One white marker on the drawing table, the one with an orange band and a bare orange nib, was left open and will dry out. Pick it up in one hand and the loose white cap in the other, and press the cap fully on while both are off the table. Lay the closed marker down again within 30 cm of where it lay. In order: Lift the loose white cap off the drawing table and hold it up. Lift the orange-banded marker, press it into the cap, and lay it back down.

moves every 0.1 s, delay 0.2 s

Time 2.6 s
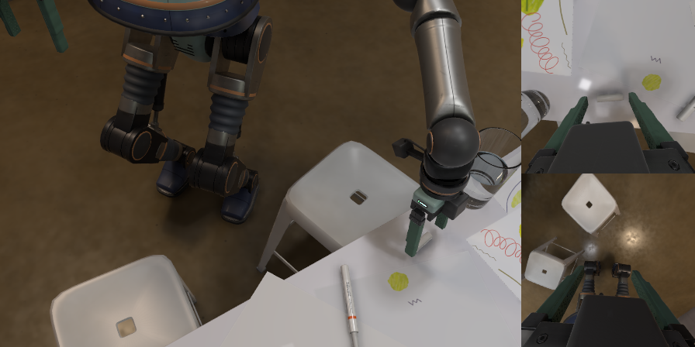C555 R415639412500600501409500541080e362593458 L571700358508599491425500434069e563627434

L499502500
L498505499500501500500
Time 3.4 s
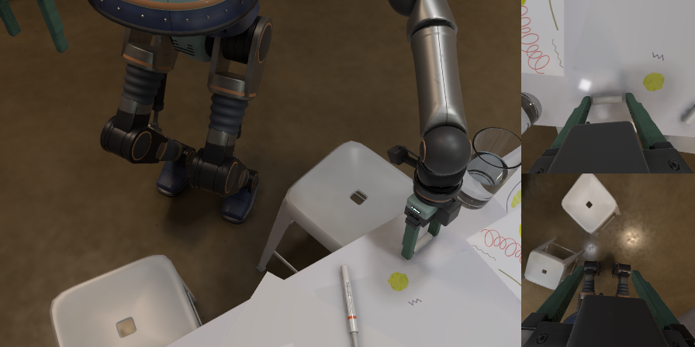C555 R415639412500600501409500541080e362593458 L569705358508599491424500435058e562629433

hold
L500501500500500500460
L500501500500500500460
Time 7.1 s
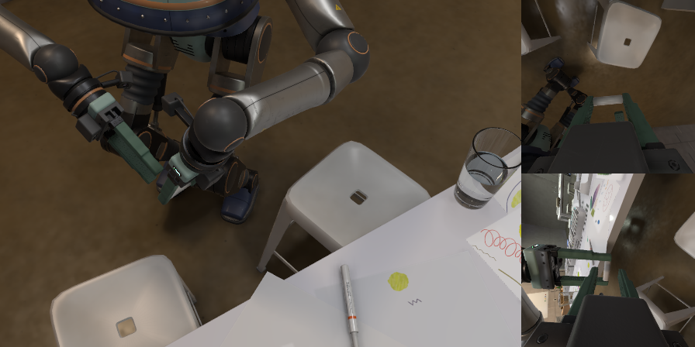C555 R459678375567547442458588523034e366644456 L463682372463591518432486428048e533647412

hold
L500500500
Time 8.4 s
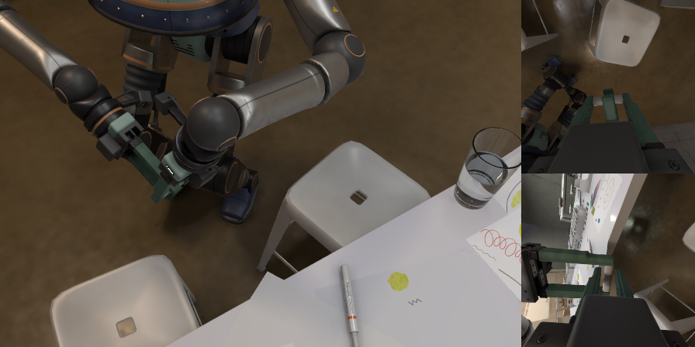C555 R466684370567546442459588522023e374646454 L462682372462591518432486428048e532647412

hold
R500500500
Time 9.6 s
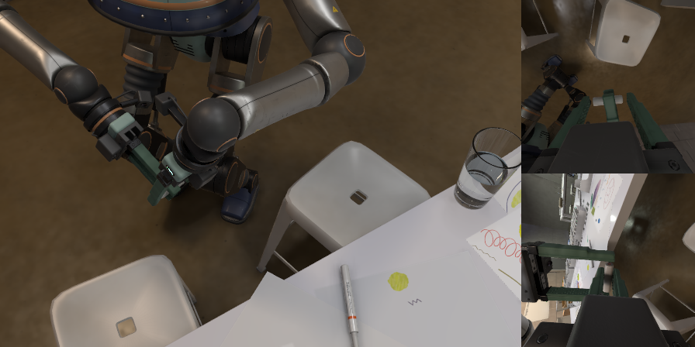C555 R466684370567546442459588522013e374646454 L462682372462591519432486428062e532647412

L513488494495506496500
L521487490493509495500
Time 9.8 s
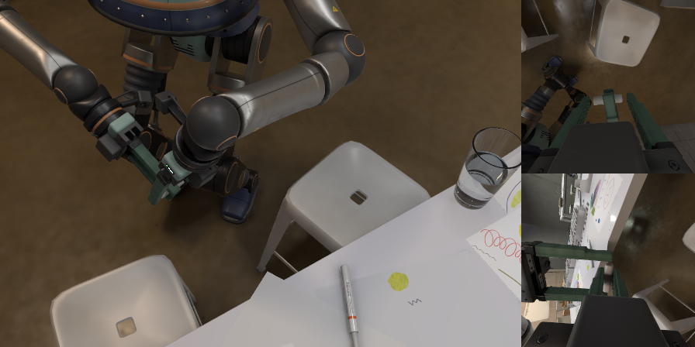C555 R466684370567546442459588522013e374646454 L463680371464592518430486430062e532646411

L531493485492510494500
L539503482491510494500
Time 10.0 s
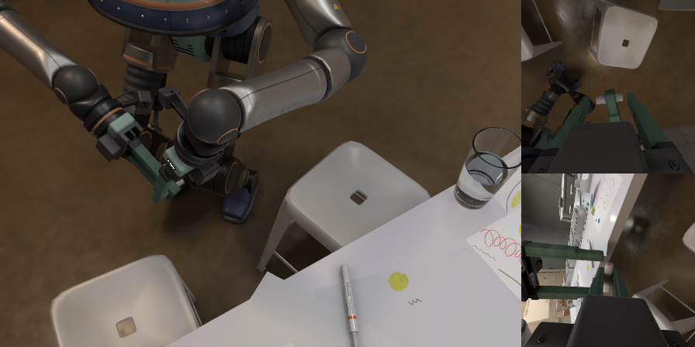C555 R466684370567546442459588522013e374646454 L468677369468594515425485435062e533644411

L545509480491511494500
L548512479491511493500
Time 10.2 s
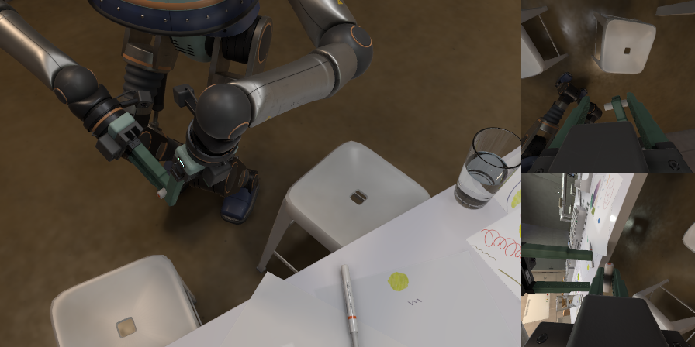C555 R466684370567546442459588522013e374646454 L473677367472595512422485440062e534643411

L547513478491511493500
L547514478491511494500
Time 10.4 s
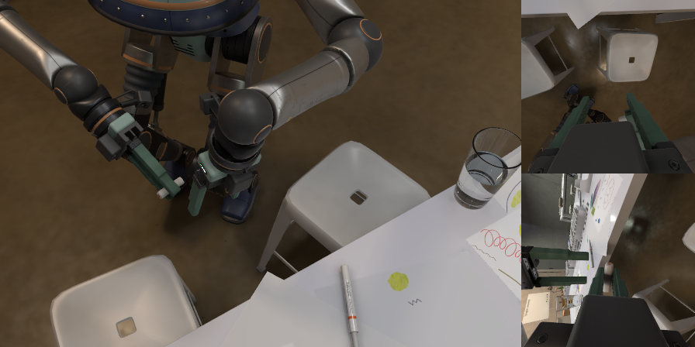C555 R466684370567546442459588522013e374646454 L484679362478597508416485448062e538641413

L547513478491511494500
L549513477491511493472e515491509
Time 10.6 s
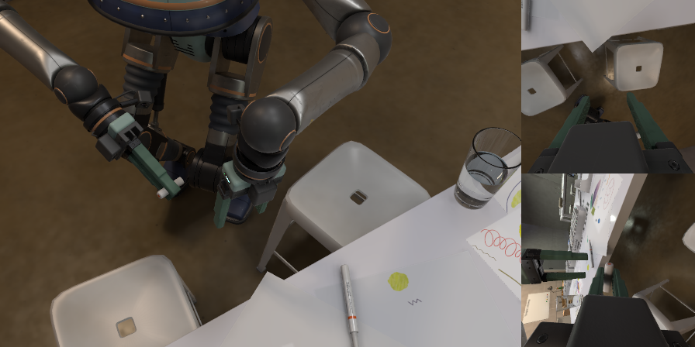C555 R466684370567546442459588522013e374646454 L496683357484599502410486458062e543639416

L549513477490511493500
R500500500 L547512478490511494500
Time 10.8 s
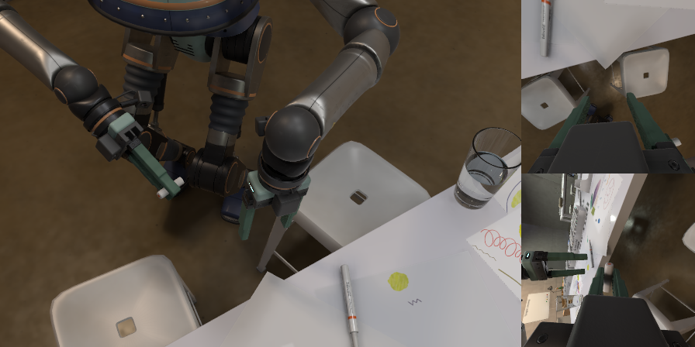C555 R466684370567546442459588522013e374646454 L504685353487599498408487464062e544639417

L544514479491510494500
L540515480491510493500
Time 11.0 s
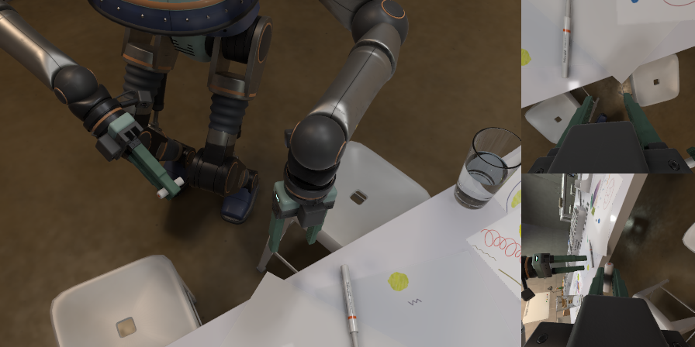C555 R466684370567546442459588522013e374646454 L518689347493599490404490475042e549636420

L534518483491510493500
L526519487492509494500
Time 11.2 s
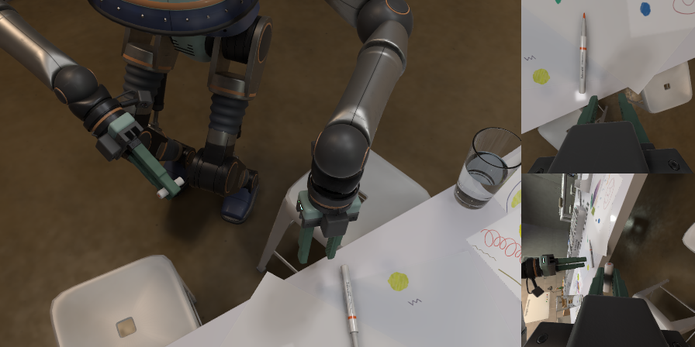C555 R466684370567546442459588522013e374646454 L525691344496599486402493480034e550636420

L517515491494507496500
L510510495496505498500
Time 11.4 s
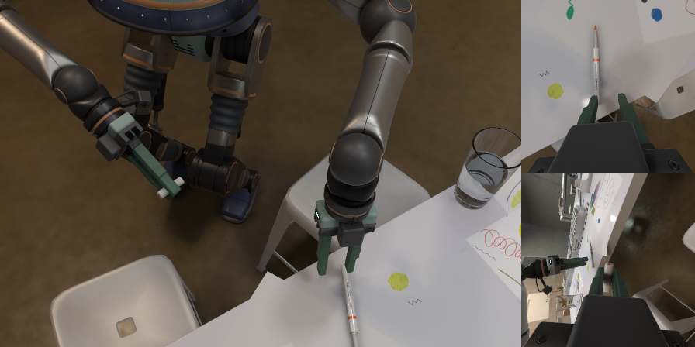C555 R466684370567546442459588522013e374646454 L533696340500598478401498490034e552637422

L504505498
hold
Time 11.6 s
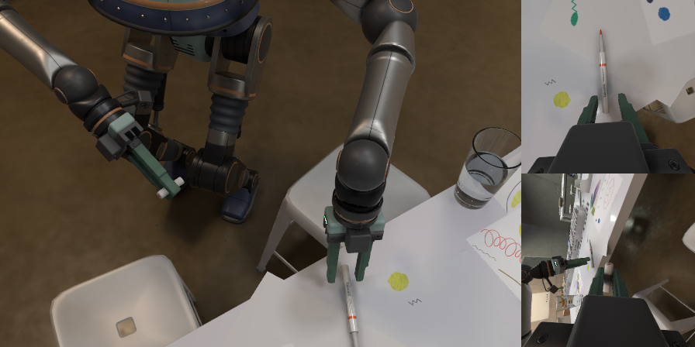C555 R466684370567546442459588522013e374646454 L535699339501597475400499494034e552637423

hold
L500500500
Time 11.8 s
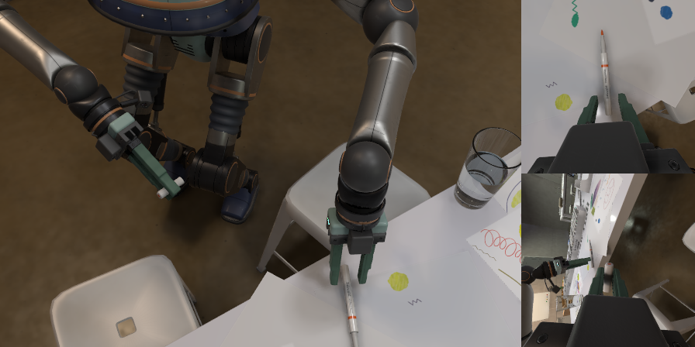C555 R466684370567546442459588522013e374646454 L535699339501597475400499494034e552637423

hold
L500503500
L500507501
L501510502500501499500
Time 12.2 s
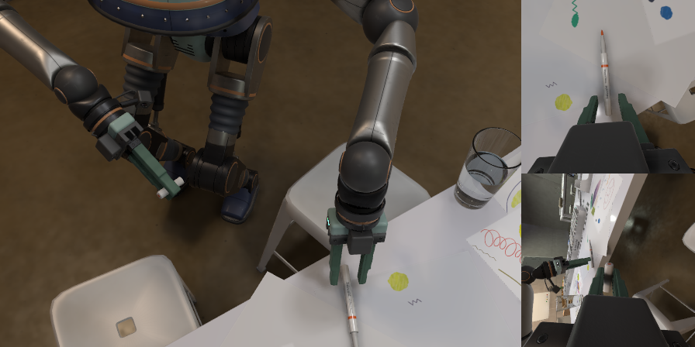C555 R466684370567546442459588522013e374646454 L535700339501597475400499494034e552637423

L501511502500501499489
L500509501
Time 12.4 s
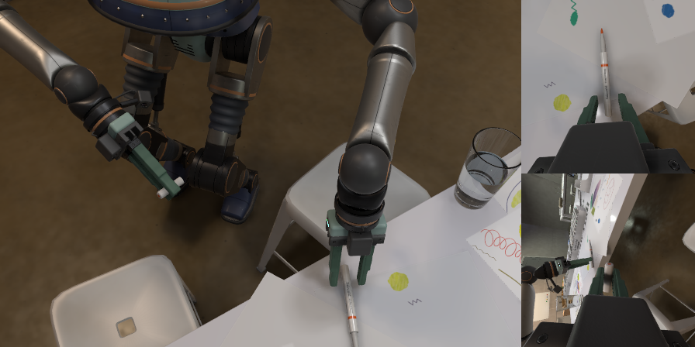C555 R466684370567546442459588522013e374646454 L535701339501597475400499494034e552637424

L500505500
L500502500
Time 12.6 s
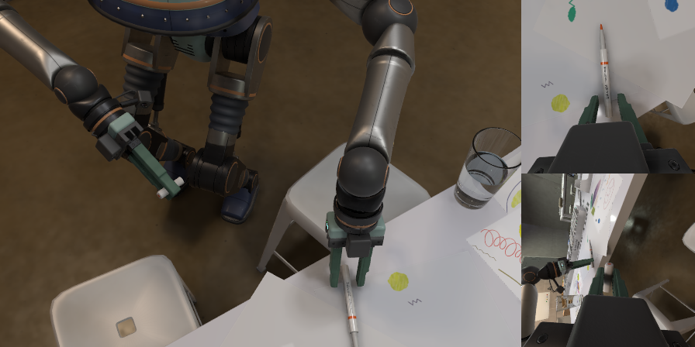C555 R466684370567546442459588522013e374646454 L535704339501597475400500495023e552638424

L500501500
L500501500500500500477
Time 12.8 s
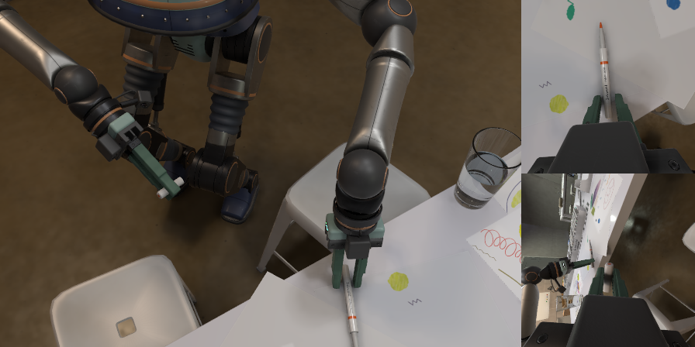C555 R466684370567546442459588522013e374646454 L535704339501597475400500495023e552639424

hold
hold
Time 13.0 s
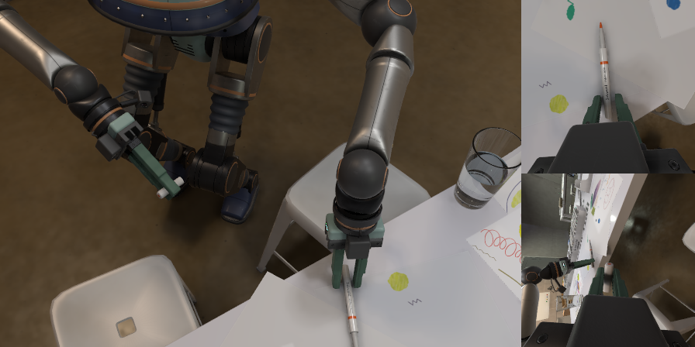C555 R466684370567546442459588522013e374646454 L535704339501597475400500495014e552639424

hold
hold
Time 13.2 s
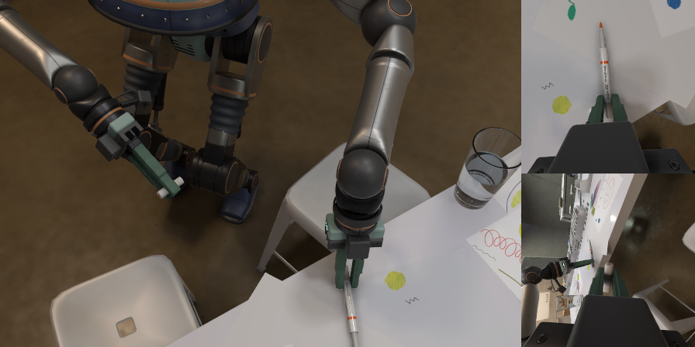C555 R466684370567546442459588522013e374646454 L535704339501597475400500495012e552639424

hold
L500495500500502501500
L499489500500504502500
L498479501500507504500
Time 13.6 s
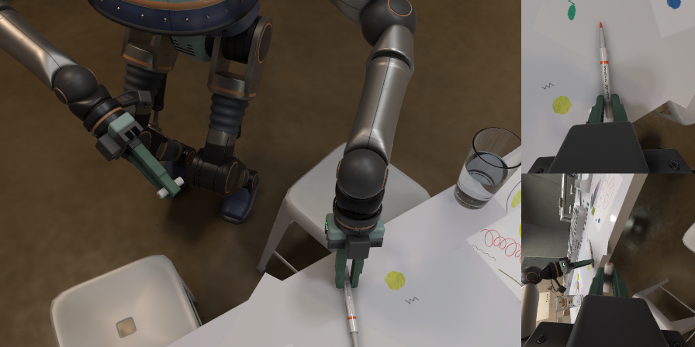C555 R466684370567546442459588522013e374646454 L535704339501597475400500496012e552638424

L496472503500510505500
L491472511500512506500
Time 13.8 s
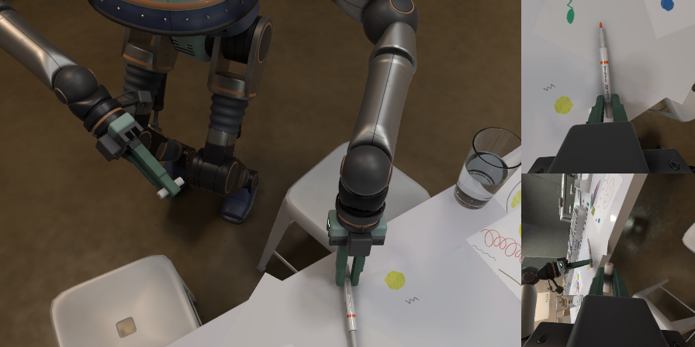C555 R466684370567546442459588522013e374646454 L535700340497597475400497501012e553637425

L485479521500512506500
L478487532500513506500
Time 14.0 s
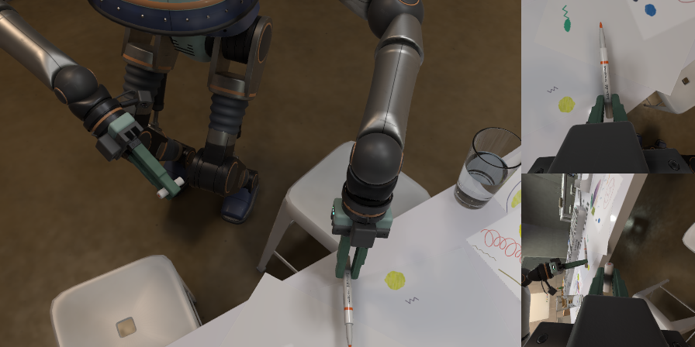C555 R466684370567546442459588522013e374646454 L534695341492597475400494507012e554635425

L472494540500513506500
L470497544501513507500
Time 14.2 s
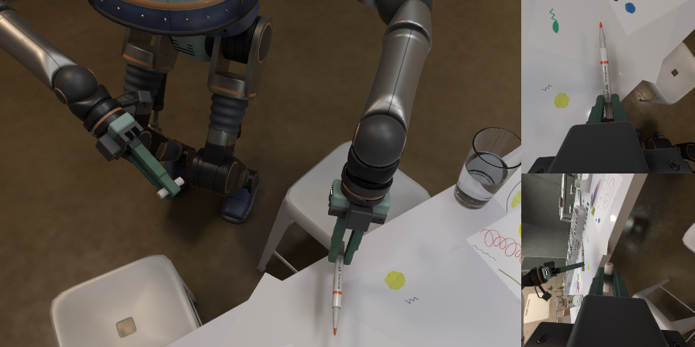C555 R466684370567546442459588522013e374646454 L529690348484596476402489519012e560629431

L469498546501513507500
L470498546501513507500
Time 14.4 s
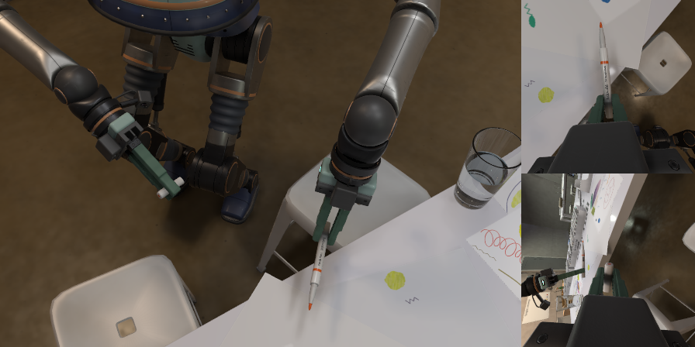C555 R466684370567546442459588522013e374646454 L524690355480595477405486526012e563626433

L470498546501513506500
L470498546500513506500e505475516
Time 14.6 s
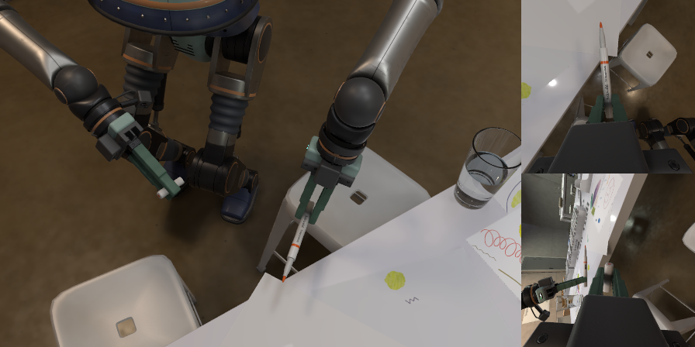C555 R466684370567546442459588522013e374646454 L516689367471594480409480538012e566615440

L470498546500513507500
L470497544500512507500
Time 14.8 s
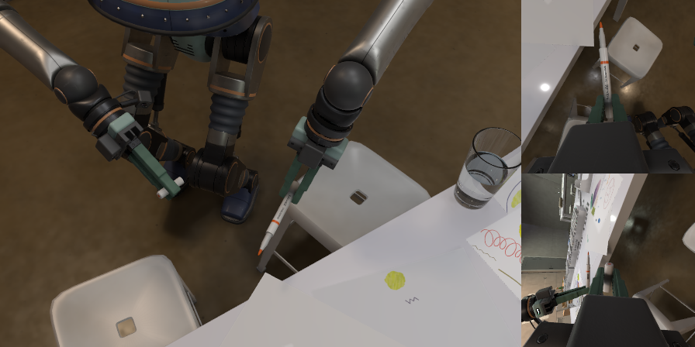C555 R466684370567546442459588522013e374646454 L509689377466592483414477546012e567609443

L470498541501512506500
L470498535501512506500
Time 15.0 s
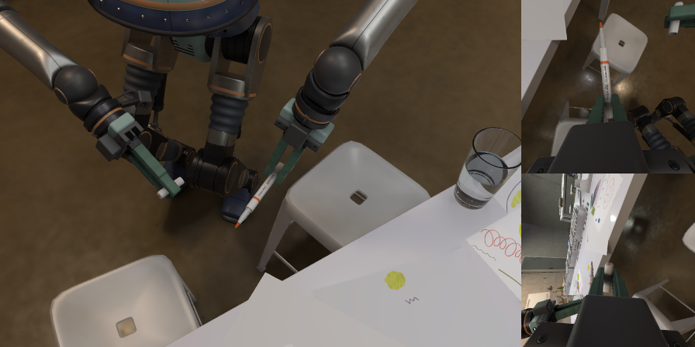C555 R466684370567546442459588522013e374646454 L502688387460591486420473554012e568605446

L472497529500512506500
L479497520500509504500
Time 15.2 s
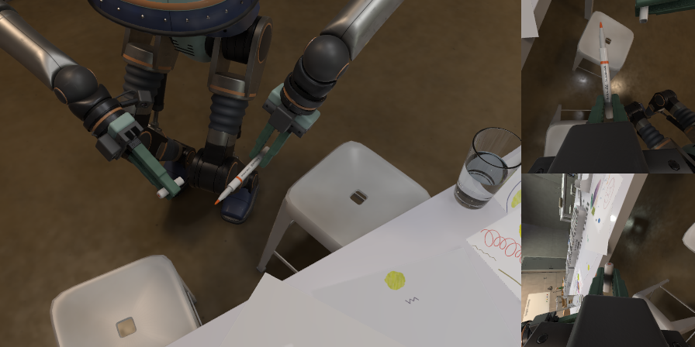C555 R466684370567546442459588522013e374646454 L496688394455589490427470561012e568604447

L486499511500505502500
L493500505500503501500
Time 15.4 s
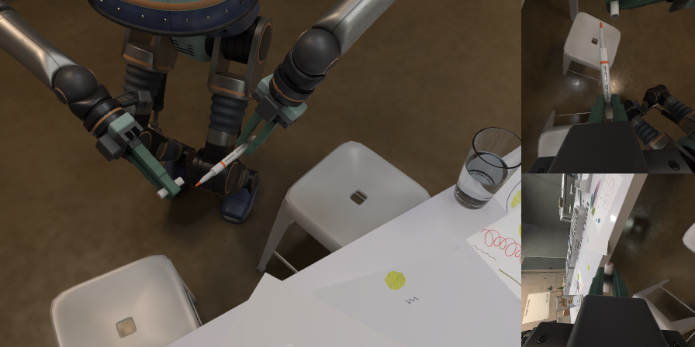C555 R466684370567546442459588522013e374646454 L492687398452587493431468565012e568604447

L498500501
hold
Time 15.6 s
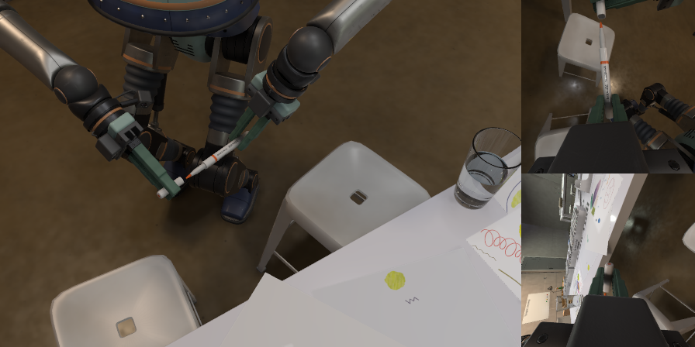C555 R466684370567546442459588522013e374646454 L489687400451587494434467568012e568605446

hold
L498500499
L496499497500499501500
